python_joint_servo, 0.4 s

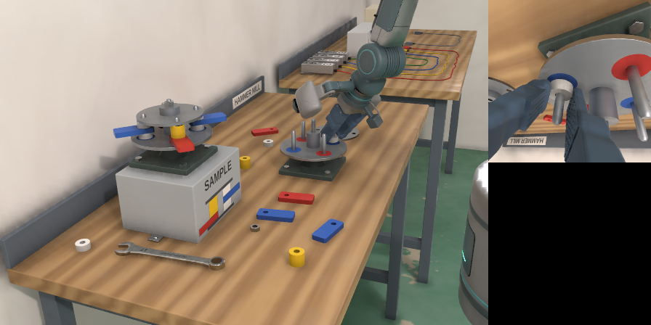R joints 22 27 136 15 -20 3, 501 -211 80, 51 -30 -80, 61 78 10, 23. Torso joints 180. Camera 174 982 530, 39 -84 -39, -91 -40 -4
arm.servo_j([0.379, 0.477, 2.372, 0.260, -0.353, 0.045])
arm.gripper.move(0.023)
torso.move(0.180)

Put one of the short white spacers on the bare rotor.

arm.servo_j([0.376, 0.491, 2.370, 0.260, -0.364, 0.048])
arm.gripper.move(0.013)
